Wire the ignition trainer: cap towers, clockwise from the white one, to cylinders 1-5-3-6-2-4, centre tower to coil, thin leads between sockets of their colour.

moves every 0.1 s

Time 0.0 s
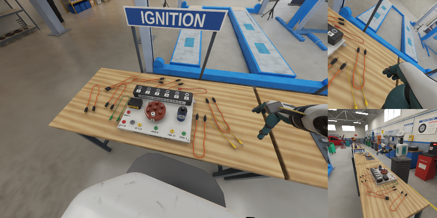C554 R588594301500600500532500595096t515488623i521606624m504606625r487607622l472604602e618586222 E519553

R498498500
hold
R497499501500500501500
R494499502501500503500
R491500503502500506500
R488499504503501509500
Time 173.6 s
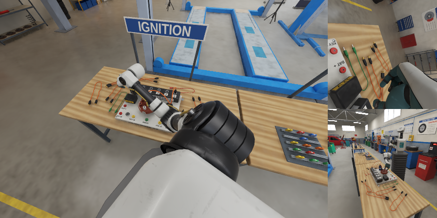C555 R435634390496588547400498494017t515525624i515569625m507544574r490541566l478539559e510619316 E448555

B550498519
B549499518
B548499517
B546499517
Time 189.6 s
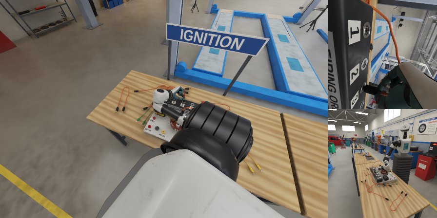C555 R535652381585551489513500599000t516536623i517557625m506544569r491540561l479540555e545623304 E448555

Rm500500497r500500497l500500498
Rt503523490i504476489m500500497l500500498
Rt504526489i505474487m500500497r499501497
Rt504527488i505472486m500500497l500501498
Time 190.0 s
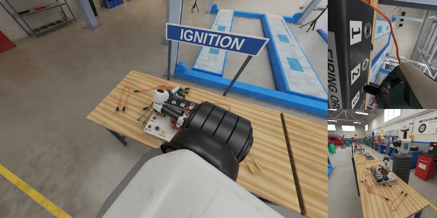C555 R535652381585551489513500599000t515536623i516556625m506544565r490540558l479540552e545623304 E448555

Rt504529487i506471485
R500500498t504527488i506472486m500501498r500501499l500501499
R500502497t504530486i506469484r500502499l500501499
R500504497
R500507497
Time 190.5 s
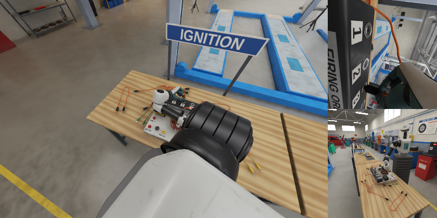C555 R535652381585551489513499599000t514537623i516557625m506545563r490542556l478541551e545623304 E448555

R500509497t505530486i507468483
R500511497
R500512497
R500514497
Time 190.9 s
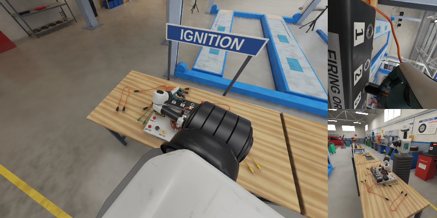C555 R535653382586551490513498599000t513538623i516558626m506545563r490542556l478541551e545623304 E448555

hold
R501513496
hold
hold
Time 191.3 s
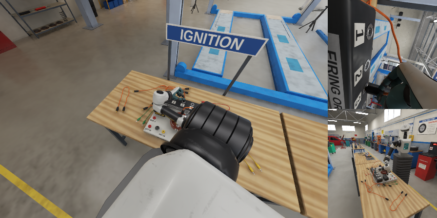C555 R535653382586551491513497599000t512538623i516558626m506545563r490542556l478541551e544624305 E448555

R503513494495501502500
R503513493494501502500
R503513493494501502500
R502510495
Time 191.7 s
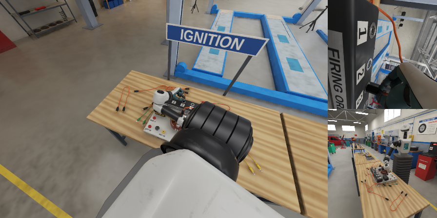C555 R536654381585551489513500599000t513539623i516558626m506545563r490542556l478541551e545623304 E448555

hold
hold
R500504497t505526488i506469484l500500501
R500498499t503511495i503484493m500499505r500498502l501498502
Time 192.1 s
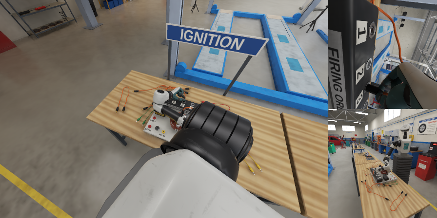C555 R536654381585552488513502599000t514538623i516558626m506545563r490542556l478541551e545623304 E448555

R500498499t501493501i500503499m500499509r500499505l501498505
Rt500487501i499511500m500499506r500498509l501498507
Rt500486501i499512500m500500503l500499506
Rt500490501i499511500m500500502
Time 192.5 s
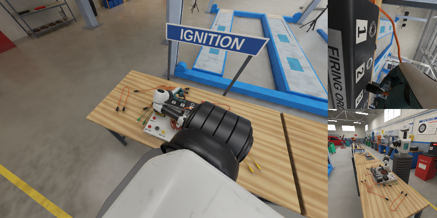C555 R536654380584552487514503599015t515526624i515568625m506544570r490540565l479539558e545623304 E448555

Rt500497500i500503500r500500502l500500502
R499498500m500500502
Rt500501500i500498500m500500502
Rm500500502
R496493500
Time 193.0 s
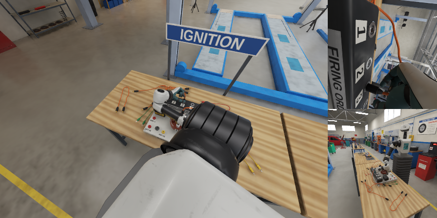C555 R536653380584552487514503599017t515525624i515570625m507543574r490540566l479539560e545623304 E448555

R490484501
R481477502500500501500
R472474502500499503500
R465482502499497507500
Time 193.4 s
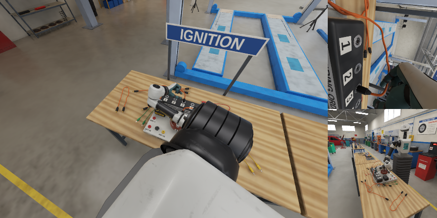C555 R526644381583555488512504599017t515525624i515569625m507543574r490540566l479539560e540623307 E448555

R460496501497496513500
R459506500495494519500
R462508500494491526500
R465508500494490530500
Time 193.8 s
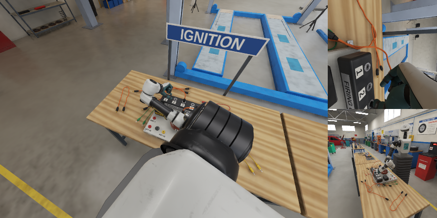C555 R509648382563577490499513599017t515525624i515569625m507543574r490540566l479539560e534624308 E448555

R466508500493490531500
R465508501493489531500
R465509500493489532500
R465509500493489532500
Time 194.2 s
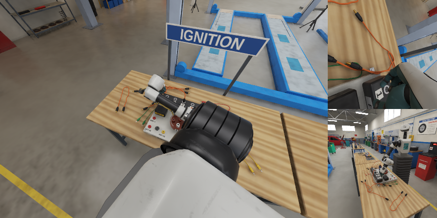C555 R493653382525596488475518595017t515525624i515569625m507543574r490540566l479539560e545619312 E448555

R465510500493490532500
R465511500493490532500
R465512501493489532500
R467512501493490531500
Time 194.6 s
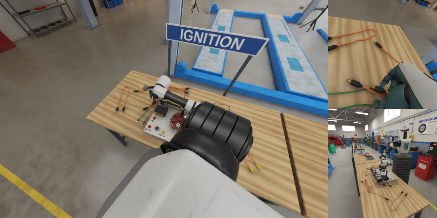C555 R476658382483596478454512588017t515525624i515569625m507543574r490540566l479539560e556611317 E448555

R472513501494491528500
R479516500495493523500
R488518499497496517500
R494519497498498510500
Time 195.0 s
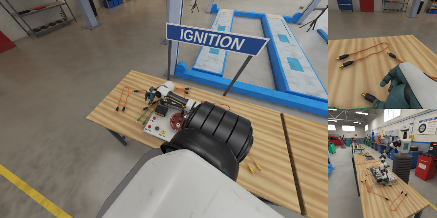C555 R467665381458585469444503583017t515525624i515569625m507543574r490540566l479539560e555611317 E448555

R496519496
R496513497
R498505498
hold
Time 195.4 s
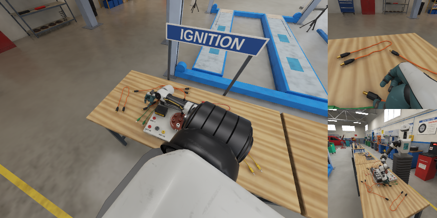C555 R466670381457584468443502582017t515525624i515569625m507543574r490540566l479539560e552614315 E448555

R500499499
hold
R500494499
R500486499
R499477499
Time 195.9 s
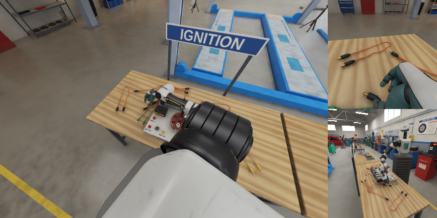C555 R466667381457584468443502582017t515525624i515569625m507543574r490540566l479539560e553613315 E448555

R499471500
R498467499499500501500
R497467498498500501500
R496470498
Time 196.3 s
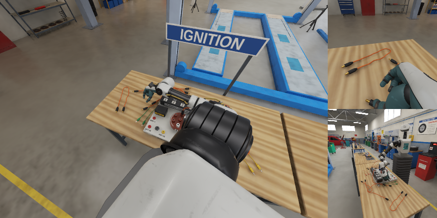C555 R466655381456584467443503582017t515525624i515569625m507543574r490540566l479539560e559607320 E448555

R496474498499500500500
R497482498
R498491499
hold
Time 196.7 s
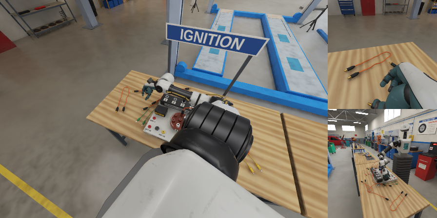C555 R465648380456583467443503582017t515525624i515569625m507543574r490540566l479539560e561603323 E448555

hold
hold
B501500500
B506502500
B512504500
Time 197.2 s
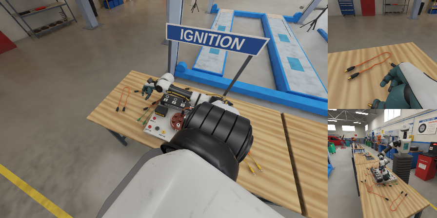C555 R464647380456583467443503582017t515525624i515569625m507543574r490540566l479539560e560603323 E448555

B519505500
B526507500
B532509501
B537510501
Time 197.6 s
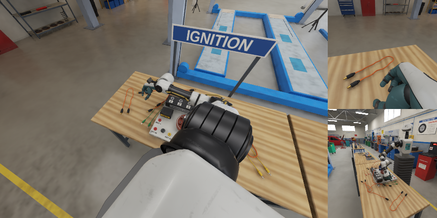C555 R464648380456583466443503582017t515525624i515569625m507543574r490540566l479539560e562603322 E448555

B541511500
B544512500
B547513501
B550514501
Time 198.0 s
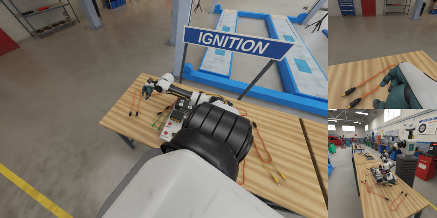C555 R464647380456583467443503582017t515525624i515569625m507543574r490540566l479539560e563603322 E448555

B551514500
B551514500
B551514501
B550514501
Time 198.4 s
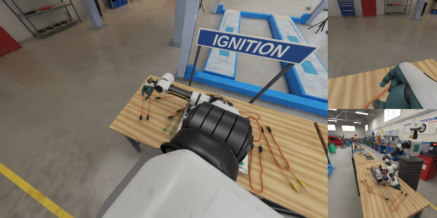C555 R465648380456583466443503582017t515525624i515569625m507543574r490540566l479539560e561603323 E448555

B547513500
B545512500
B540511500
B536510501
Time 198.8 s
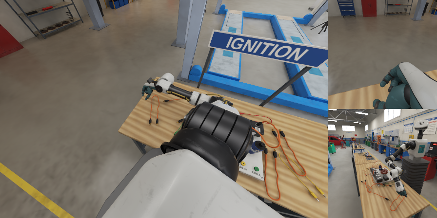C555 R465648380456583466443503582017t515525624i515569625m507543574r490540566l479539560e564603322 E448555

B531508501
B525507500
B519505500
B512503500
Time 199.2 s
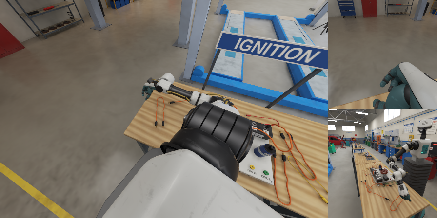C555 R465648380456583466443503582017t515525624i515569625m507543574r490540566l479539560e563602322 E448555

hold
hold
hold
hold
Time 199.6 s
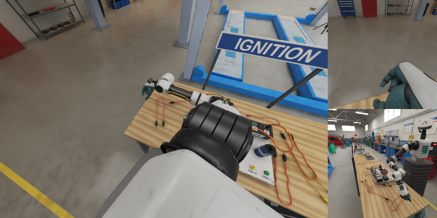C555 R465648380456583466443503582017t515525624i515569625m507543574r490540566l479539560e561602323 E448555

hold
hold
hold
hold
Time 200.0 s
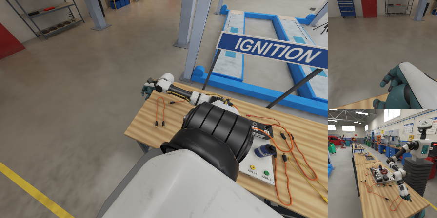C555 R465648380456583466443503582017t515525624i515569625m507543574r490540566l479539560e561603323 E448555

hold
R498498496
R497498493
hold
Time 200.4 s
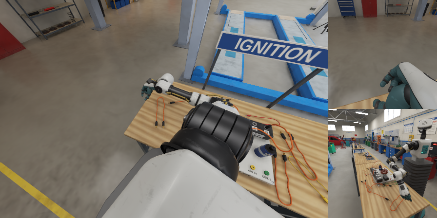C555 R464647379456583467443503582017t515525624i515569625m507543574r490540566l479539560e561603322 E448555

hold
hold
hold
B505505495
B514514487
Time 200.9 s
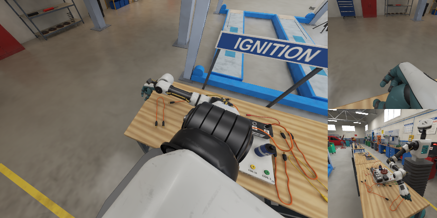C555 R463647379456583466443503582017t515525624i515569625m507543574r490540566l479539560e560603322 E448555

B524524477
R493499498501500499500 B532532469
B539539463
B543543460
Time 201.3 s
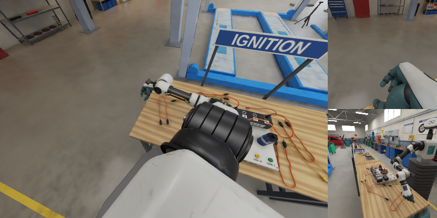C555 R463647378456584467443503582017t515525624i515569625m507543574r490540566l479539560e561604323 E448555

B546544457
B544542458
B541540461
B535535467
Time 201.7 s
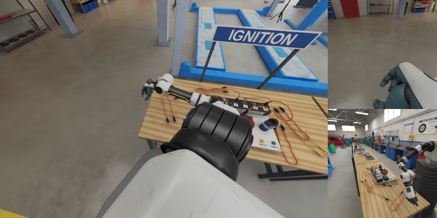C555 R465648379456584467443503582017t515525624i515569625m507543574r490540566l479539560e564603324 E448555

B527527474
B518518482
B509508491
hold
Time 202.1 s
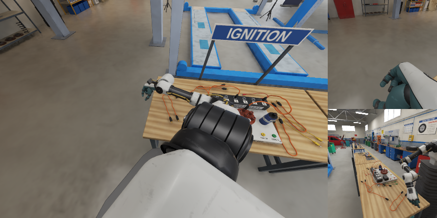C555 R466648379456584467444503582017t515525624i515569625m507543574r490540566l479539560e564603323 E448555

hold
hold
hold
hold
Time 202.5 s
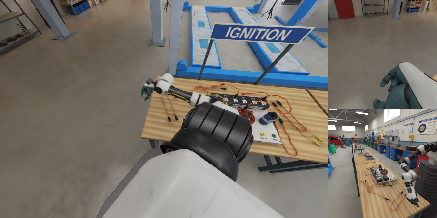C555 R464647379456584467443503582017t515525624i515569625m507543574r490540566l479539560e560603322 E448555

hold
R499499499
hold
hold
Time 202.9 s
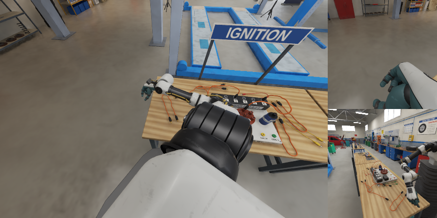C555 R464647379456584467443503582017t515525624i515569625m507543574r490540566l479539560e561603322 E448555

R511500499495503495500
R523501498490506490500
R535503497486511485500
R543505496483515481500
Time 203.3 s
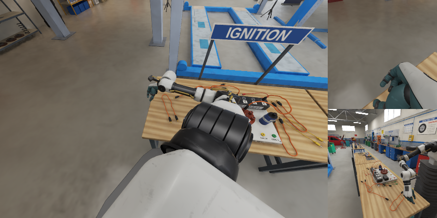C555 R476649378465584459456525586017t515525624i515569625m507543574r490540566l479539560e566596325 E448555

R547505496483518479500
R548504497483520478500
R548505497485523477500
R548505496487524477500
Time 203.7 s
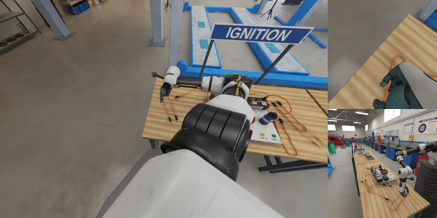C555 R496652376477582448496553585017t515525624i515569625m507543574r490540566l479539560e571579331 E448555

R547505495489525478500
R547504495490527478500
R545507493491528479500
R543510490491528481500
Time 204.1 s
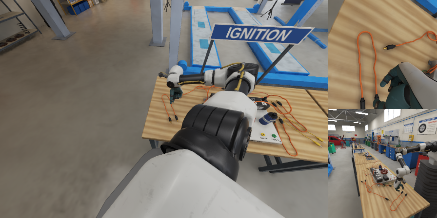C555 R516655374481581444545558568017t515525624i515569625m507543574r490540566l479539560e573569335 E448555

R543510489492529482500
R543508490494530481500
R543505492496530480500
R542502495498530481500
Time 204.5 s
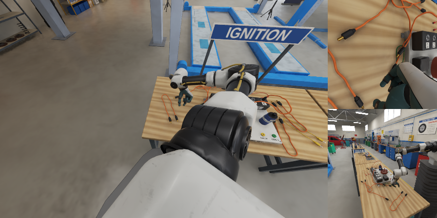C555 R532659371479582446579547540017t515525624i515569625m507543574r490540566l479539560e573570334 E448555

R542498499499530481500
R541495501500529481500
R539497499500530482500
R538499497500531483500
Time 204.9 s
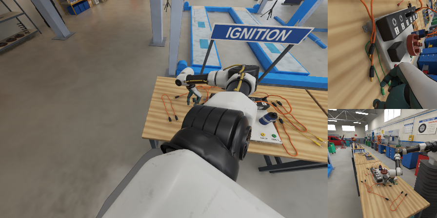C555 R552659372480588457598519493017t515525624i515569625m507543574r490540566l479539560e573570333 E448555

R535501495500532485500
R532503494500532486500
R528505494500532489500
R522508495499532492500
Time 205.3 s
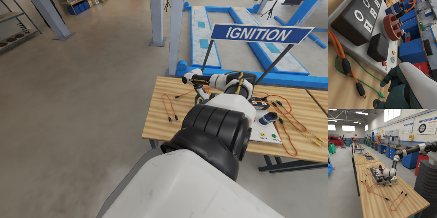C555 R563661371478591465588503453017t515525624i515569625m507543574r490540566l479539560e573576331 E448555

R512511497499527496500
R503515496499522499500
R500516497500513500500
R498515497500505500500
